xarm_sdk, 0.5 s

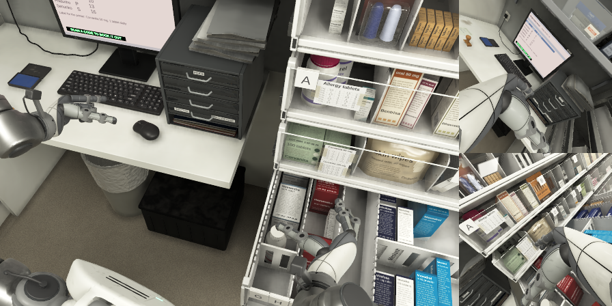R 355 -259 300, 76 53 -37, 57 -82 -1, 104, tips 9 -10 133, 25 112 135, 7 113 135, -11 113 131. L 522 266 287, 58 -74 -34, -68 -67 30, 73, tips 9 10 133, 17 -111 135, 6 -47 84, -11 -43 72. Camera -39 -217 941, 60 18 -78, 28 -96 0
right.set_servo_cartesian([354.7, -259.4, 300.4, -179.0, -68.5, 33.7])
right.set_gripper_position(850)
right.move_thumb(8.8, -9.9, 133.1)
right.move_index(24.9, 112.2, 134.9)
right.move_middle(6.5, 112.7, 135.4)
right.move_ring(-11.4, 113.1, 131.4)
left.set_servo_cartesian([521.7, 266.1, 287.4, 138.7, -63.1, -7.3])
left.set_gripper_position(595)
left.move_thumb(8.7, 10.1, 133.0)
left.move_index(16.8, -110.7, 134.8)
left.move_middle(6.3, -46.6, 83.9)
left.move_ring(-11.4, -43.4, 72.4)

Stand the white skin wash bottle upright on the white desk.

right.set_servo_cartesian([326.1, -299.6, 321.8, -179.0, -68.5, 33.7])
left.set_servo_cartesian([507.7, 214.0, 279.7, 149.0, -63.6, -26.5])
left.set_gripper_position(454)
left.move_thumb(11.0, -1.6, 133.5)
left.move_index(16.0, -98.8, 135.6)
left.move_middle(6.3, -46.4, 80.8)
left.move_ring(-11.1, -43.8, 71.2)
